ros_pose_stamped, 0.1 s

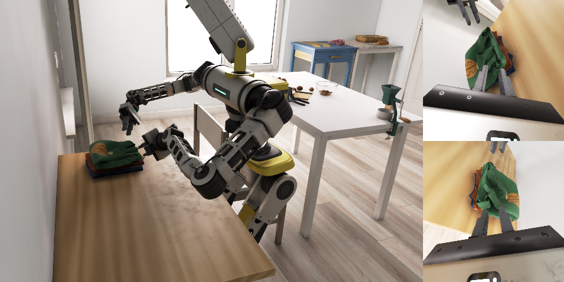R 339 -425 96, 41 79 -45, 53 19 82, 24. L 335 -193 101, 26 -80 -53, -36 43 -83, 24. Base. Camera 713 1041 710, -44 -80 -41, -88 47 3
right_pose: {position: {x: 0.3388, y: -0.4254, z: 0.0964}, orientation: {x: 0.361, y: 0.771, z: 0.524, w: 0.023}}
right_gripper: {position: 0.0242}
left_pose: {position: {x: 0.3354, y: -0.1925, z: 0.1006}, orientation: {x: -0.229, y: 0.846, z: -0.482, w: 0.025}}
left_gripper: {position: 0.0244}
base: {forward: 0.0000, left: 0.0000, turn_left: 0.000}

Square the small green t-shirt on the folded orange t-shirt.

right_pose: {position: {x: 0.3250, y: -0.4247, z: 0.0997}, orientation: {x: 0.368, y: 0.776, z: 0.508, w: 0.065}}
left_pose: {position: {x: 0.3216, y: -0.1934, z: 0.1055}, orientation: {x: -0.264, y: 0.857, z: -0.440, w: 0.056}}
